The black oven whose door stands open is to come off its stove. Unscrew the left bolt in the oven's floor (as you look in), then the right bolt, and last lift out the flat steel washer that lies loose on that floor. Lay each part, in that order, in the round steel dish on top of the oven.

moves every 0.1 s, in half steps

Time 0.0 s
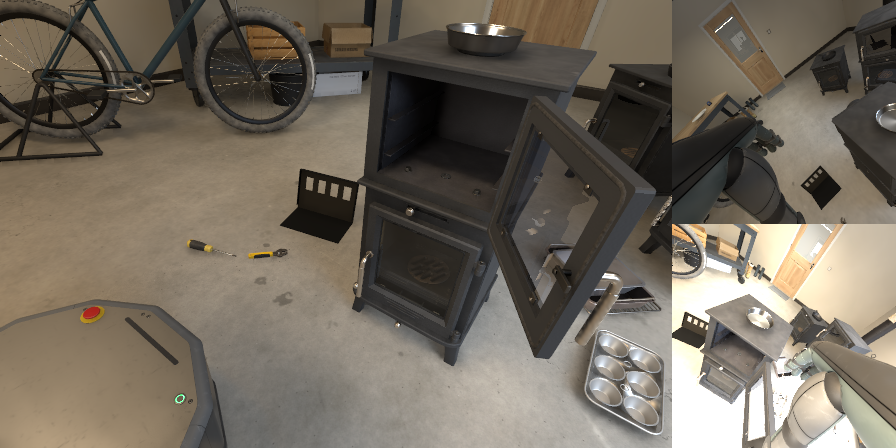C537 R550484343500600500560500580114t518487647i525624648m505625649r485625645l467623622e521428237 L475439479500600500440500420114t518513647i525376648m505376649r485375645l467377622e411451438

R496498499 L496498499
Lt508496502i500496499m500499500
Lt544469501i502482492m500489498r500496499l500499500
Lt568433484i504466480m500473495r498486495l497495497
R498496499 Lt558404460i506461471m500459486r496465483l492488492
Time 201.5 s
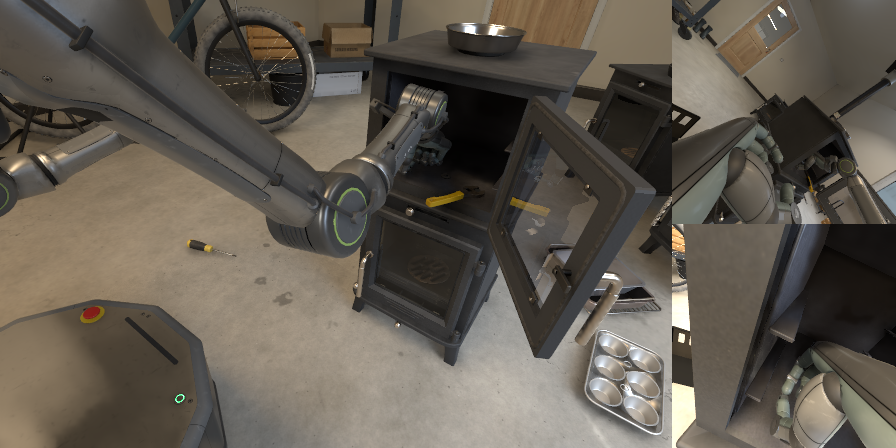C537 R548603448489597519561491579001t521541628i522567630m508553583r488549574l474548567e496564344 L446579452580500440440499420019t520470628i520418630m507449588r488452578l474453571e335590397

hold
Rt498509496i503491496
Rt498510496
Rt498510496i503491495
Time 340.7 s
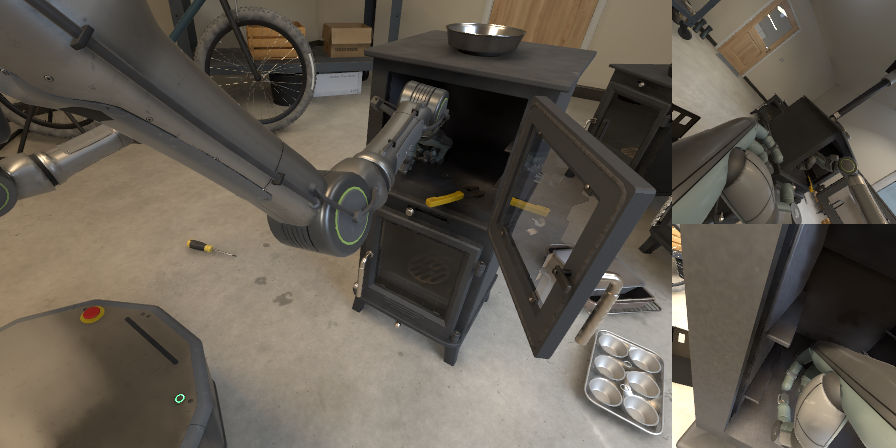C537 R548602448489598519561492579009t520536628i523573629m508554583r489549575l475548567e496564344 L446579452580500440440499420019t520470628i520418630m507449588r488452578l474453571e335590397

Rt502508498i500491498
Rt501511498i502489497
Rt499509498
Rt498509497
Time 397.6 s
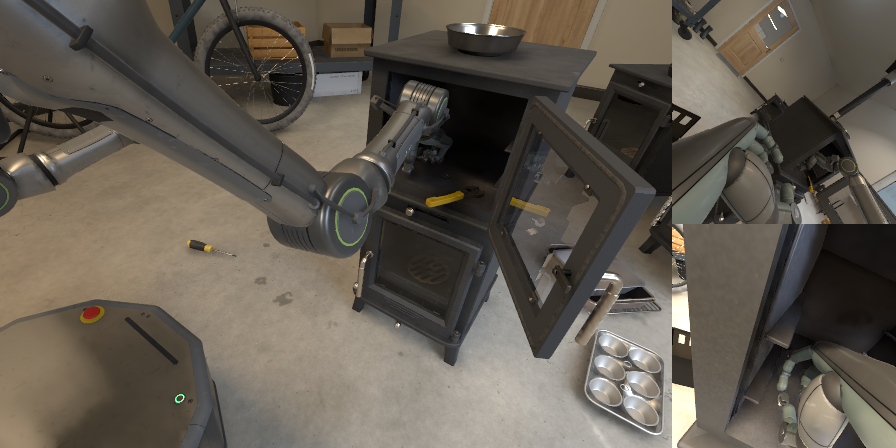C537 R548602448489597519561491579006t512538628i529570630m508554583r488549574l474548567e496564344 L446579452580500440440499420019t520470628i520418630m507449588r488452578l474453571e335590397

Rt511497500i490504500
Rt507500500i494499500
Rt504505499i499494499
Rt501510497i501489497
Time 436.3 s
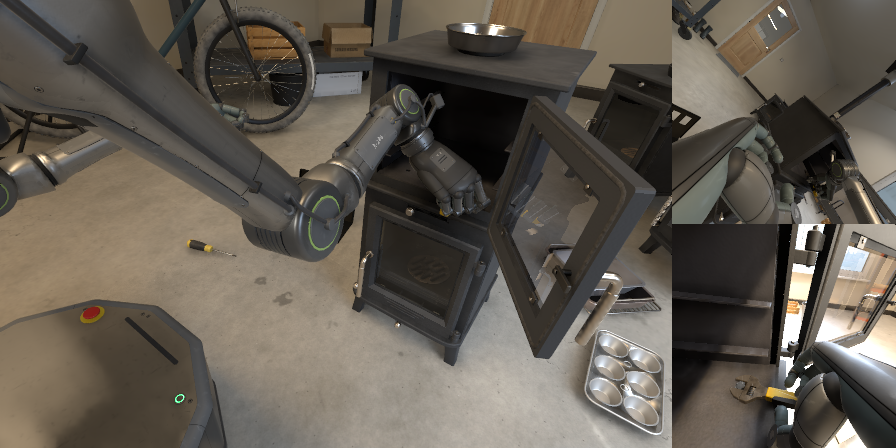C537 R569604411535590526560500420016t520532628i521580630m507552588r488548578l475547571e487568347 L446579452580500440440499420019t520470628i520418630m507449588r488452578l474453571e335590397

hold
Ri500495500
Ri501495500
Rt500501500i501495500
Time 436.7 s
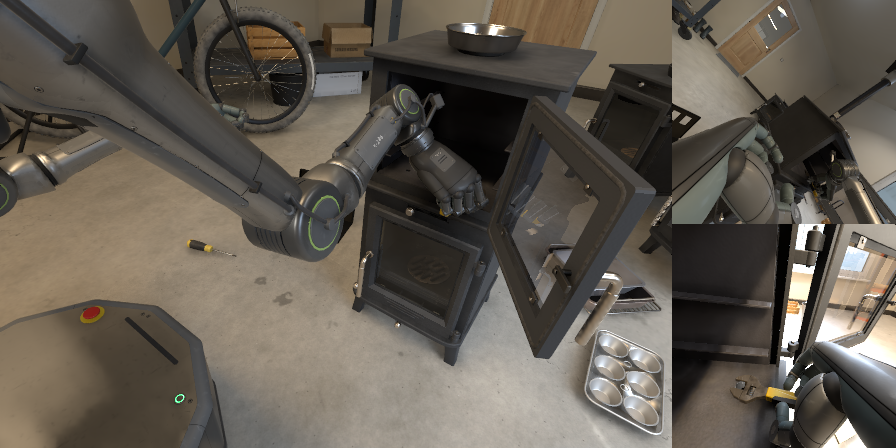C537 R569604411535590526560500420009t520537628i521574630m507552588r488548578l475547571e487568347 L446579452580500440440499420019t520470628i520418630m507449588r488452578l474453571e335590397

Rt500502500i501495500
Rt500503500i500500499
Rt500501500
Rt501507496i501491495m500500499r500500499l500500499
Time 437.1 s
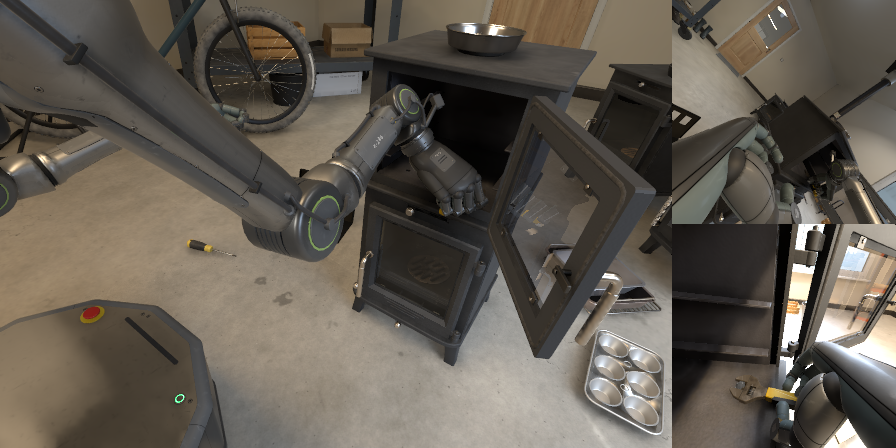C537 R569604411535590526560500420006t520538628i522573630m507552588r488548578l475547571e487568347 L446579452580500440440499420019t520470628i520418630m507449588r488452578l474453571e335590397

Rt502516492i503482491m500500496r500500496l500500497
Rt503522487i505477486l501500497
Rm500500496r500500496l501501497
Rt503524487i505477486m500500496r500500497l501501497
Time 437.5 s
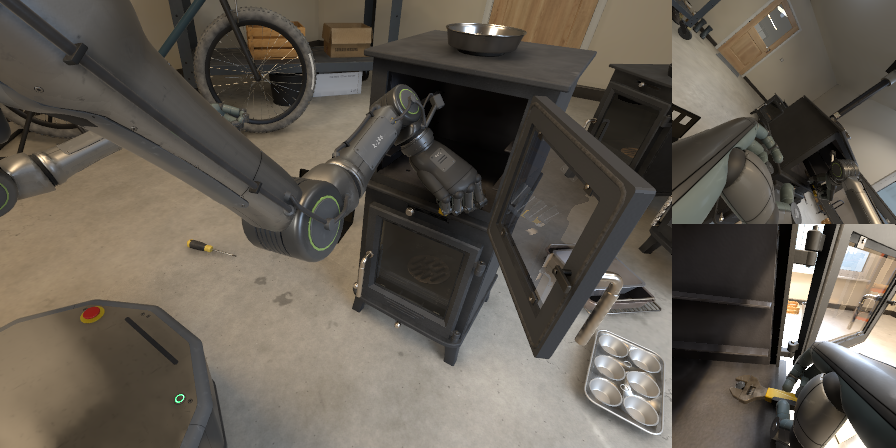C537 R569604411535590526560500420004t521539628i522570629m507552584r488548574l475547567e487568347 L446579452580500440440499420019t520470628i520418630m507449588r488452578l474453571e335590397

Rm500500496r500500497
Rm500500496r500501497l500500497
Ri505477485m500500496r500501497
Rr500501497l500501497
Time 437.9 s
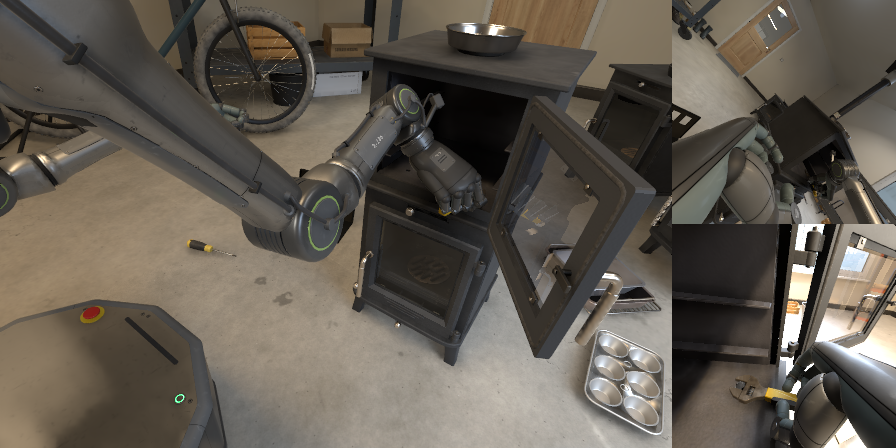C537 R569604411535590526560500420004t521539628i522570630m507552578r489548570l475548564e487568347 L446579452580500440440499420019t520470628i520418630m507449588r488452578l474453571e335590397

Rm500501497r499501497
R500496500
R500490500m500501498r500501498l500501498
R498484499
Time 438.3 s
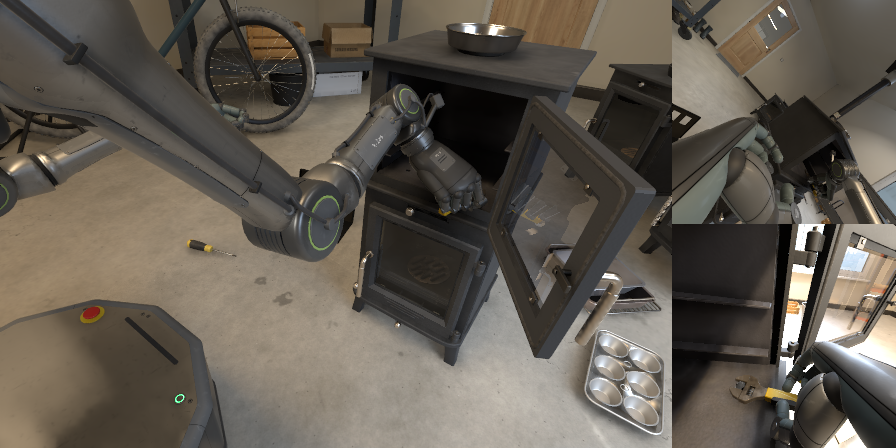C537 R569603411535590526560500420005t521539628i522570630m507553575r488549568l474549561e487568347 L446579452580500440440499420019t520470628i520418630m507449588r488452578l474453571e335590397

R496478499r500502499
R494480498
R496486499
R496492499
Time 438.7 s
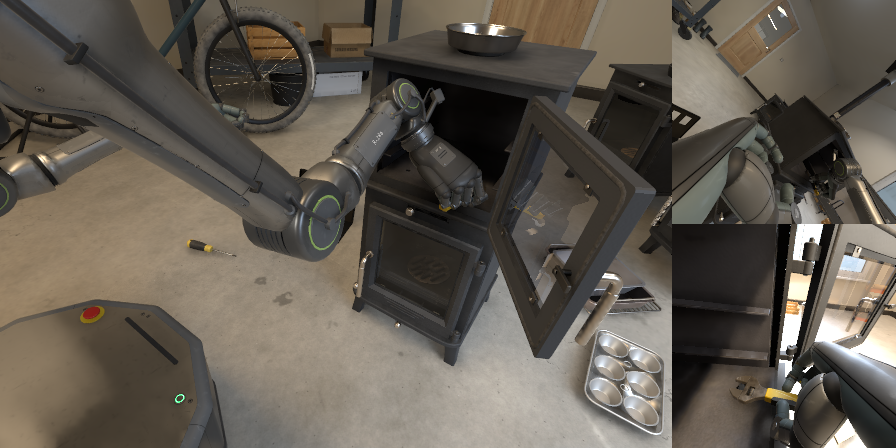C537 R568601411535590526560500420005t521539628i522570630m507553575r488551567l474550560e488568347 L446579452580500440440499420019t520470628i520418630m507449588r488452578l474453571e335590397

R498494499
hold
hold
R485494494500492500500
R473494487500482500500
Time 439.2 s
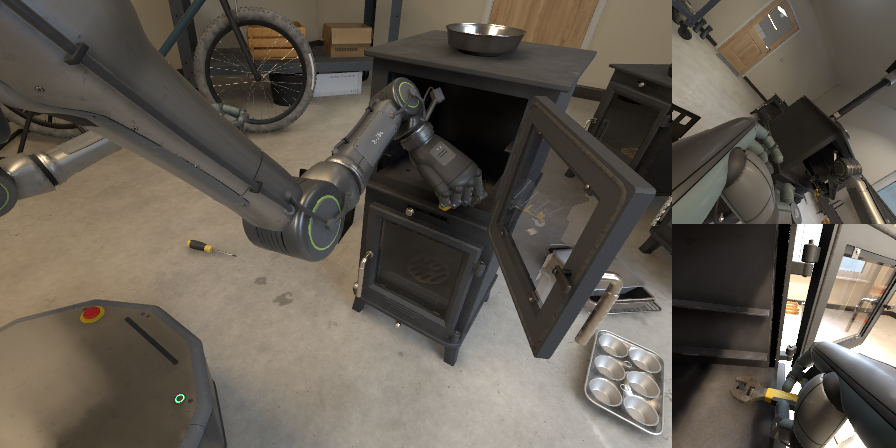C537 R568601411535590526560500420005t521539628i522570630m507553575r488551567l474550560e487568347 L446579452580500440440499420019t520470628i520418630m507449588r488452578l474453571e335590397

R460494483500474500500
R454494480501472498500
R453494482503470499500
R451492482503470499500
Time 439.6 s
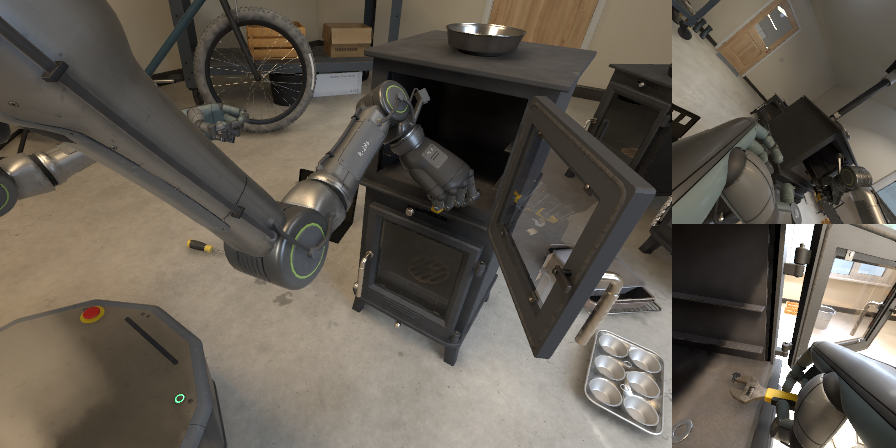C537 R561600408531590531571500430005t521539628i522570630m507553575r488551567l474550560e482575340 L446579452580500440440499420019t520470628i520418630m507449588r488452578l474453571e335590397

R449490483500468500500
R444486483500466500500
R436482482500462500500
R430480482500458500500
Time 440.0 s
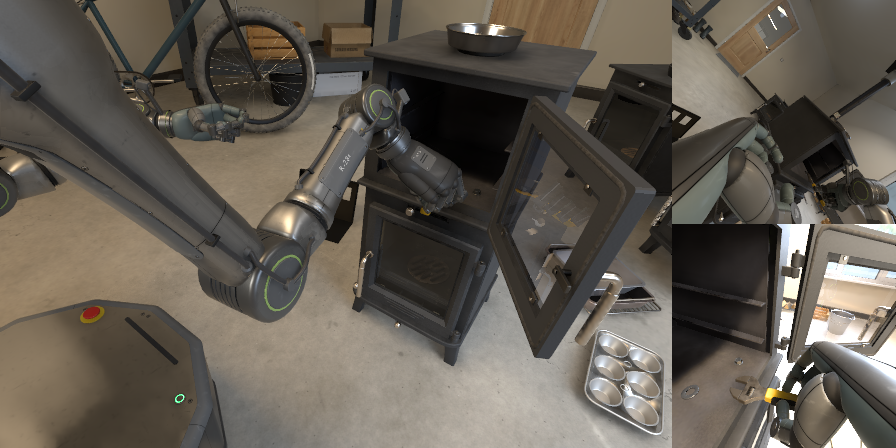C537 R552598406525590536583500444005t521539628i522570630m507553575r488551567l474550560e475580332 L446579452580500440440499420019t520470628i520418630m507449588r488452578l474453571e335590397

R424478482500454500500
R421476483502452501500
R420474485504452501500
R420474487506454502500
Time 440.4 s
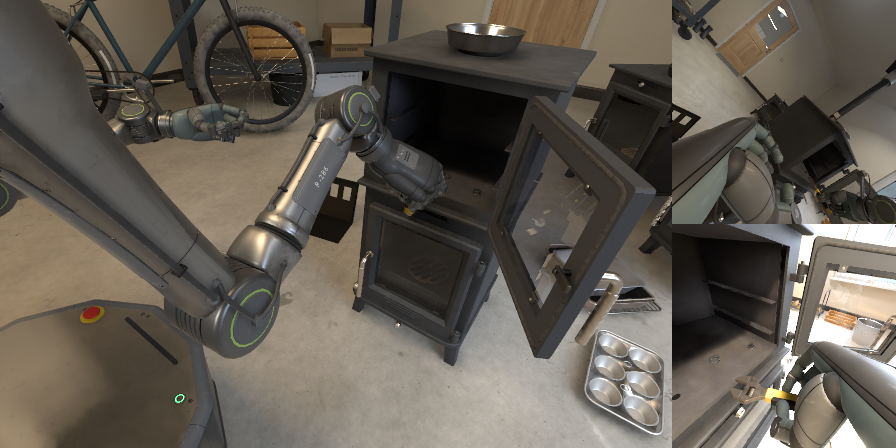C537 R540595403514590542594500467005t521539628i522570630m507553575r488551567l474550560e467585323 L446579452580500440440499420019t520470628i520418630m507449588r488452578l474453571e335590397

R419474495514458503500
R418476501521462506500
R424478510530468511500
R428478515536474513500
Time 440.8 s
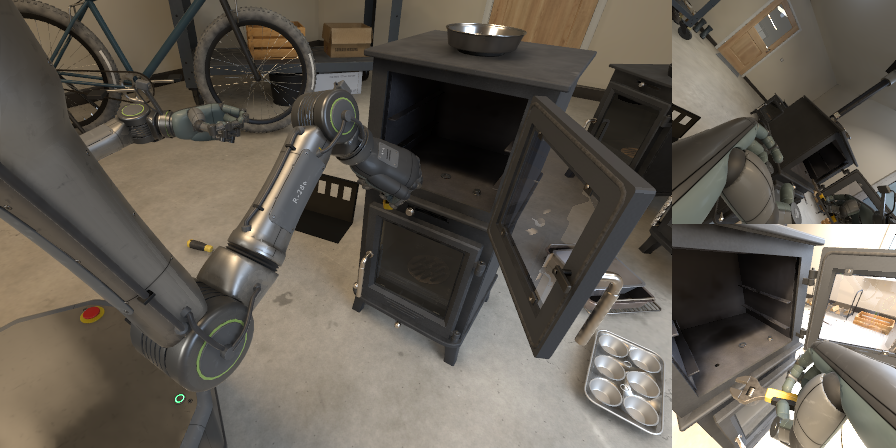C537 R526591404502586551599504488005t521539628i522570630m507553575r488551567l474550560e460588316 L446579452580500440440499420019t520470628i520418630m507449588r488452578l474453571e335590397

R433480519539476517500
R433480519539478517500
R434482522540478517500
R434482522540478517500
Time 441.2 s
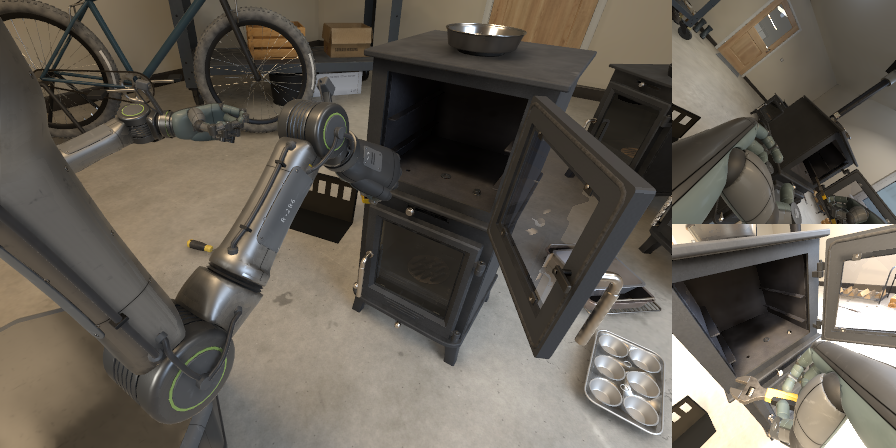C537 R515588408489574567599513502005t521539628i522570630m507553575r488551567l474550560e455590308 L446579452580500440440499420019t520470628i520418630m507449588r488452578l474453571e335590397

R434482522540478517500
R434482522539478517500t502523487i505476484
R434484522539478517500
R435486525539478517500
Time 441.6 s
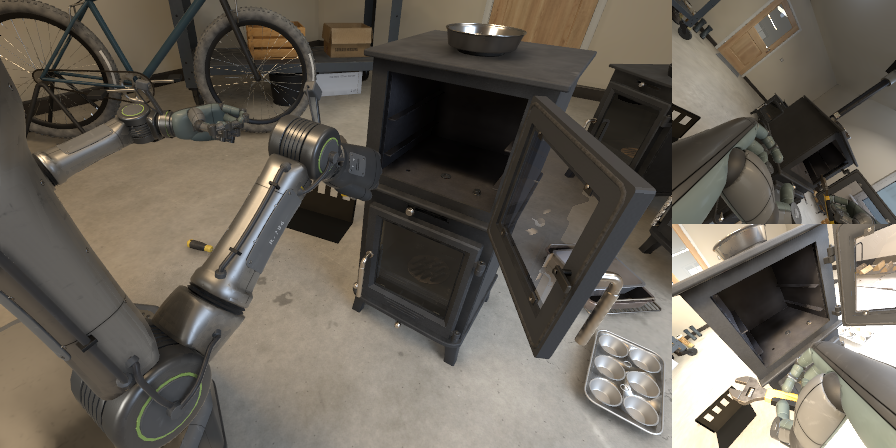C537 R504585412474557578596519518005t521539628i522570630m507553575r488551567l474550560e450591302 L446579452580500440440499420019t520470628i520418630m507449588r488452578l474453571e335590397

R439488526539480517500
R445492526537480516500
R451496526535482515500
R457500524531484514500
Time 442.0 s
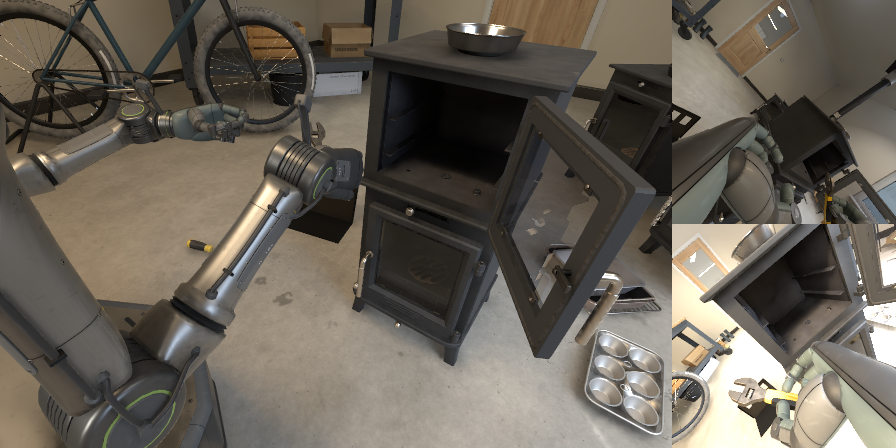C537 R494582417461538584592522532005t520539628i522570630m507553575r488551567l474550560e445592299 L446579452580500440440499420019t520470628i520418630m507449588r488452578l474453571e335590397

R460504526528486515500
R462504526529486515500
R462506528529486513500
R463508529529486513500
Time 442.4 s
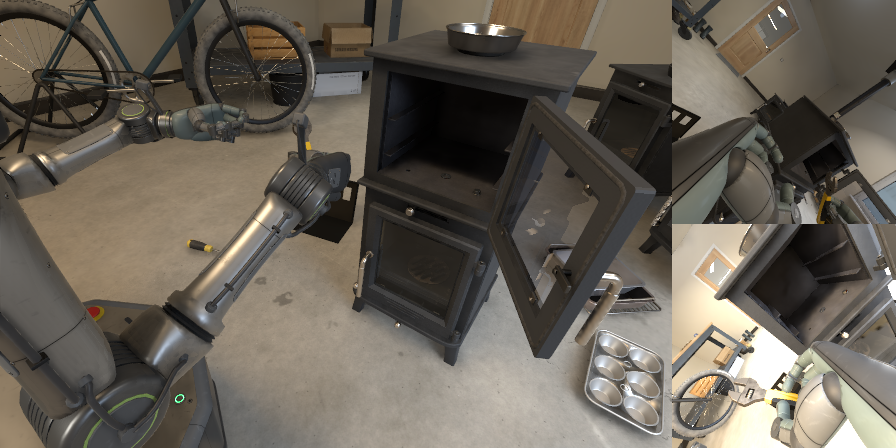C537 R487582421452522585587523543005t520539628i522570630m507553575r488551567l474550560e440592298 L446579452580500440440499420019t520470628i520418630m507449588r488452578l474453571e335590397

R463508529527486513500
R463508529527486513500
R463508529527486513500
R463508529527484513500
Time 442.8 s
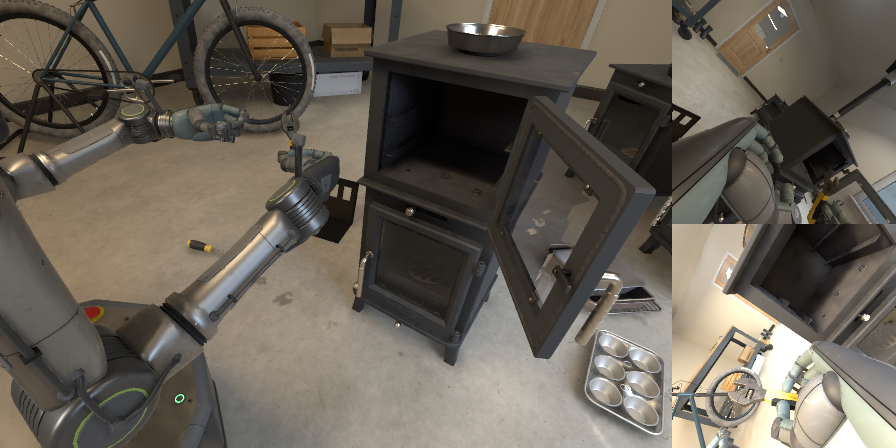C537 R481583426445505583582521553005t520539628i522570630m507553575r488551567l474550560e437592301 L446579452580500440440499420019t520470628i520418630m507449588r488452578l474453571e335590397

R463508529527484513500
R465506530527484513500
R463506531528486511500
R463506531528486511500
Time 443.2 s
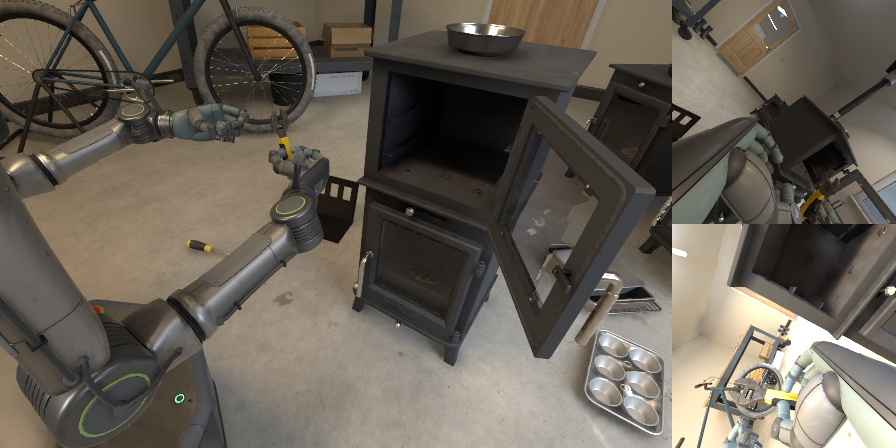C537 R475584430438489578576517563005t520539628i522570630m507553575r488551567l474550560e436592305 L446579452580500440440499420019t520470628i520418630m507449588r488452578l474453571e335590397

R463506531528486511500
R463506531526484510500
R463504531526484510500
R462504533526484510500
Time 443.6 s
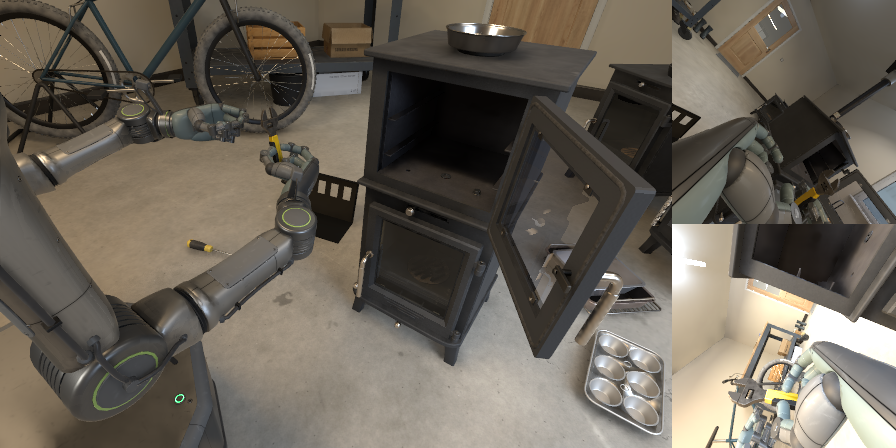C537 R469584435433474569569511571005t520539628i522570630m507553575r488551567l474550560e436591312 L446579452580500440440499420019t520470628i520418630m507449588r488452578l474453571e335590397

R463506531528484511500
R463506531528484511500
R466504528524486509500
R471502525521488506500
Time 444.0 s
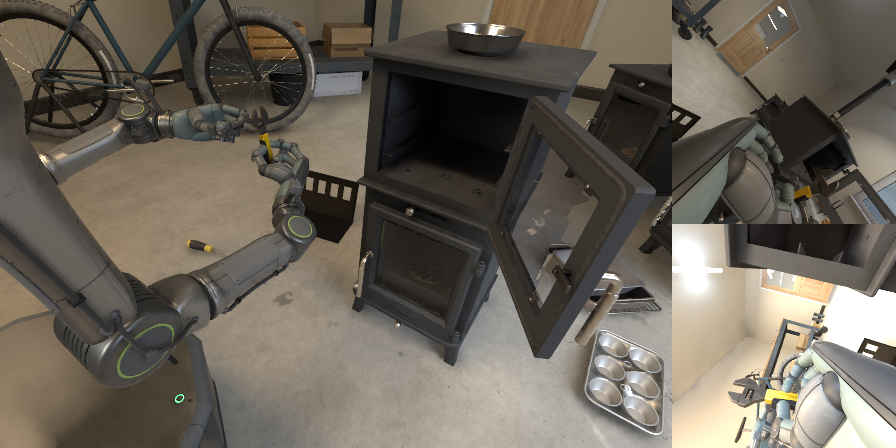C537 R462585440429460558562504578005t520539628i522570630m507553575r488551567l474550560e438590320 L446579452580500440440499420019t520470628i520418630m507449588r488452578l474453571e335590397

R481500516514492503500
hold
hold
hold
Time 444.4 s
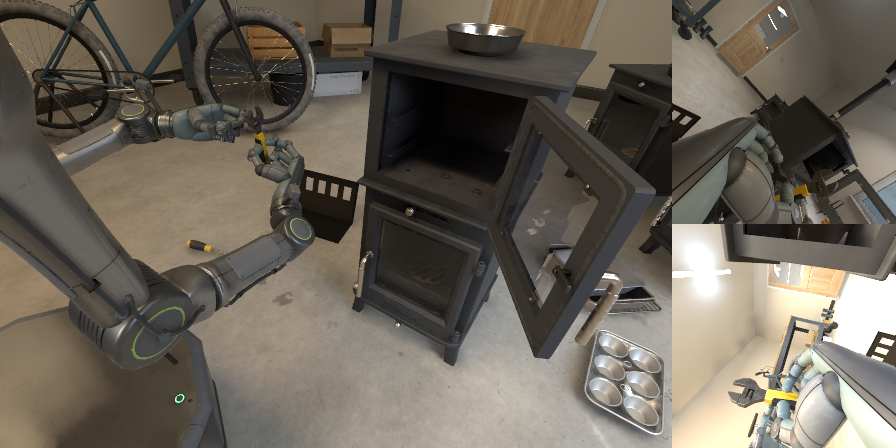C537 R460585442428456553560500580005t520539628i522570630m507553575r488551567l474550560e439589324 L446579452580500440440499420019t520470628i520418630m507449588r488452578l474453571e335590397

hold
L512500490506500496500
L527500480512500492500
L538500474515500489500
L542500469518500487500
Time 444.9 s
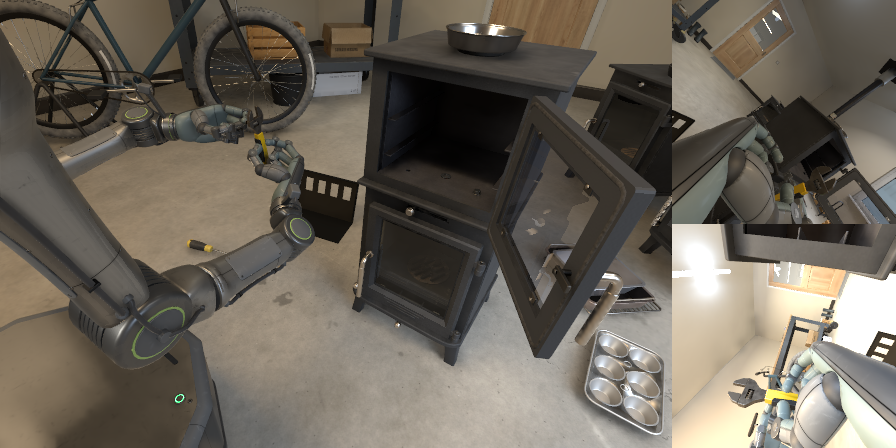C537 R460585442428456553560500580005t520539628i522570630m507553575r488551567l474550560e439589324 L449580450580500440440505420019t520470628i520418630m507449588r488452578l474453571e338590395

L542502469518500487500
Rt504523487i505476482 L542502469517500489500
L538500472512500492500
L534500472
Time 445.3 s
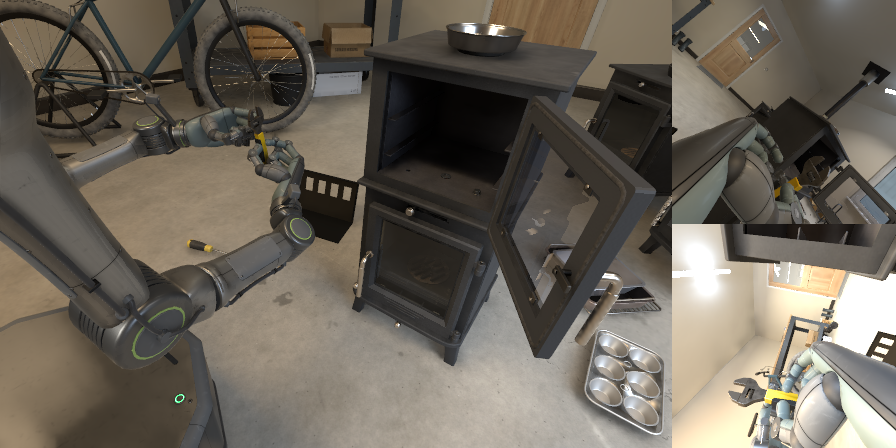C537 R460585442428456553560500580005t520539628i522570630m507553575r488551567l474550560e439589324 L456580445580500440441516421019t520470628i520418630m507449588r488452578l474453571e344590391

L531498475503500497500
L528500476
L528498476
L527498478
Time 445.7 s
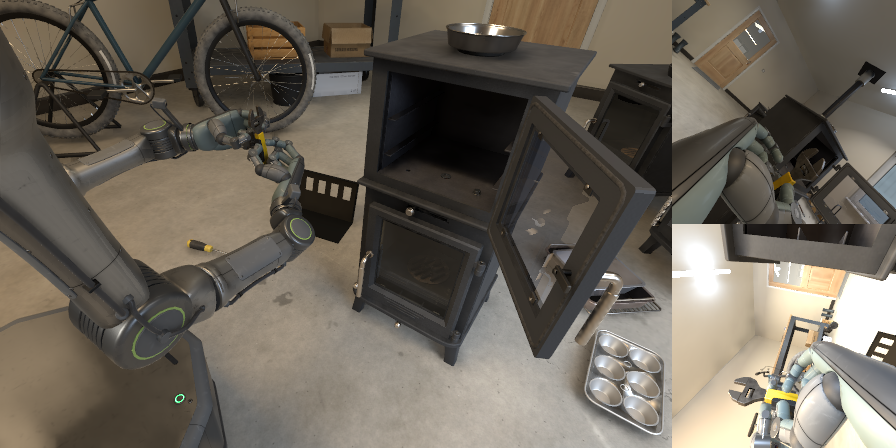C537 R460585442428456553560500580005t520539628i522570630m507553575r488551567l474550560e439589324 L460580442580500440441518421019t520470628i520418630m507449588r488452578l474453571e349590388

L519498484
hold
hold
hold
hold
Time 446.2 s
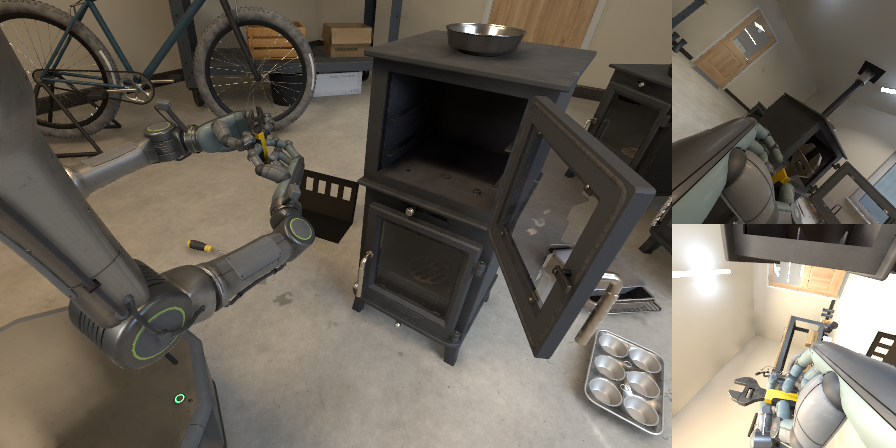C537 R460585442428456553560500580005t520539628i522570630m507553575r488551567l474550560e439589324 L463580440580500440441518421019t520470628i520418630m507449588r488452578l474453571e351590386

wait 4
Lt500497500i500503500
L499498497t500495500i500505500
hold
Li501505500
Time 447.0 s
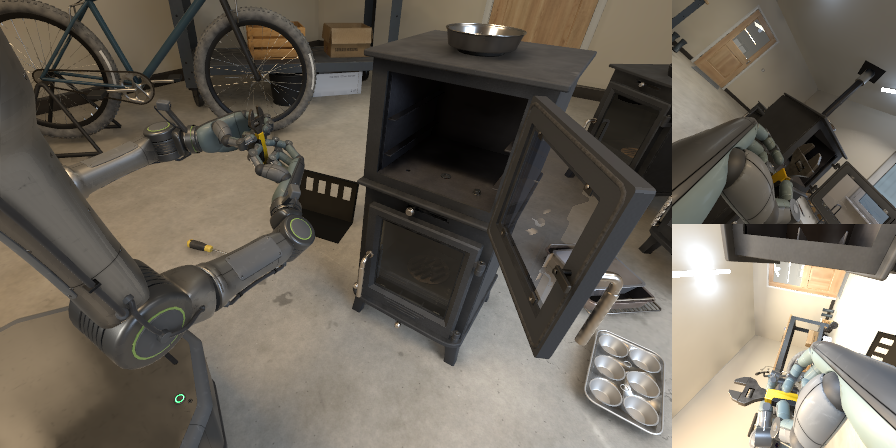C537 R460585442428456553560500580005t520539628i522570630m507553575r488551567l474550560e439589324 L463580440580500440441517421012t520466628i521422630m508449588r488452578l474453571e351590386

Li501505500
Lt500499500i500505500
Lt500498500i500505500
Lt500497500i500505500
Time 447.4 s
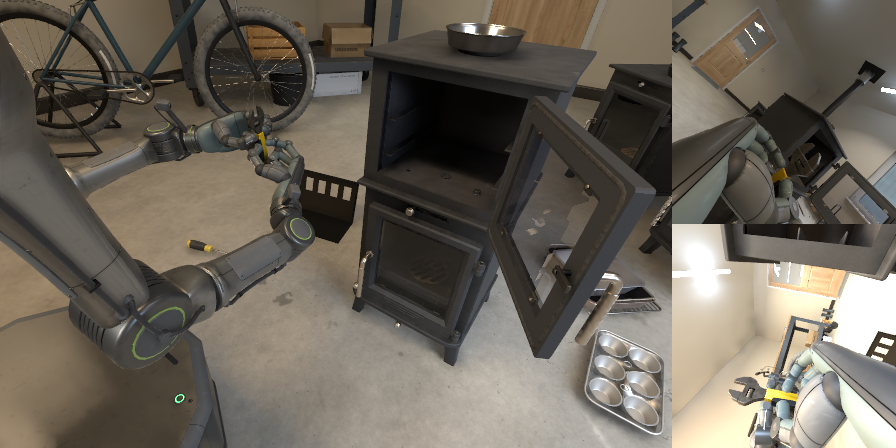C537 R460585442428456553560500580005t520539628i522570630m507553575r488551567l474550560e439589324 L463580440580500440441518421008t520464628i521428630m508449588r488452578l474453571e351590386

Lt501496500i501505500
Lt501502500i501505500
Lt500501500i500501500
Lt501491496i502508495m500500499r500500498l501500499
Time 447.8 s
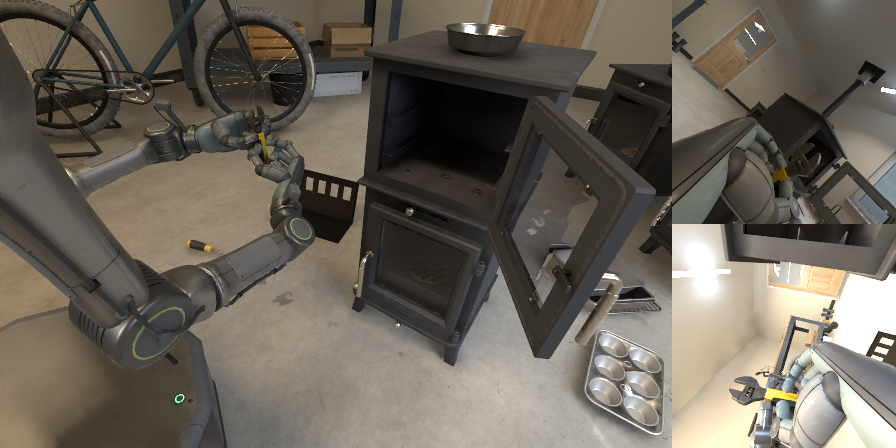C537 R460585442428456553560500580005t521539628i522570630m507553575r488551567l474550560e439589324 L463580440580500440441517421006t521464628i522432630m508449588r488452578l474453571e351590386

Lt502481491i503516489m500500496r500500496l501500497
Rt504523488 Lt503475487i505521485
Lm500500496r500500496l501499497
Lt503475487i504523485m500500496r500500497l501499497
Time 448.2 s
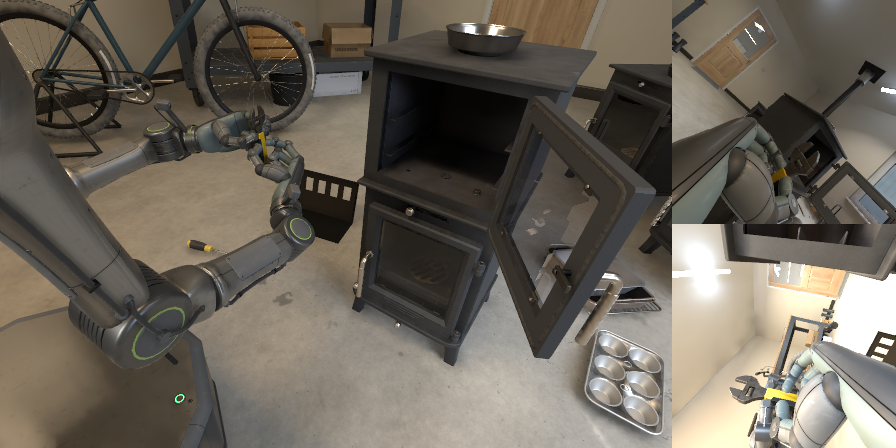C537 R460585442428456553560500580005t521539628i522569630m507553575r488551567l474550560e439589324 L463580440580500440441517421003t521462628i522432630m508449583r488452574l475453567e351590386

Lm500500496r500500497
Lm500500496r500499497l500500497
Lt503475486m500500496r500499497
Lm500500496r500499497l500500497
